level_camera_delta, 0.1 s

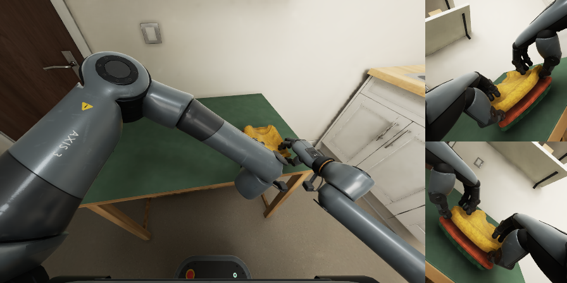R 293 448 363, -14 85 50, -21 -52 83, 31, tips 17 26 123, 26 73 124, 6 75 124, -15 73 121. L 168 446 359, 14 85 50, -21 52 -83, 32, tips 17 -25 124, 26 -73 125, 6 -75 125, -15 -72 121. Base. Head 0 46. Camera 520, 0 72 70, 100 0 0

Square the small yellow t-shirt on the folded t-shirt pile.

R500500500500500500514t499490500i500505500m500502500r500504500 L500500500500500500512t500509500i500497500m500499500r500496500 B500500500 E499500
